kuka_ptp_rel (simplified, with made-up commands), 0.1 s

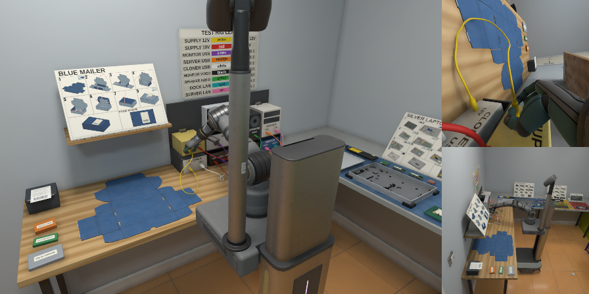R joints -3 59 -29 66 -100 -69 24, 642 -5 124, 54 5 -84, -9 100 0, 0, tips 17 30 89, 15 48 91, 5 38 53. Torso joints 580. Base. Camera -630 546 753, 79 -46 -40, -51 -86 -1

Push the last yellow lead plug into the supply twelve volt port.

PTP_REL {A1 0.42, A2 0.84, A3 0.05, A4 -1.65, A5 -0.26, A6 -0.76, A7 0.43}
GRIP(0.1)
SET_thumb({thumb_x -0.6, thumb_y -0.9, thumb_z 1.4})
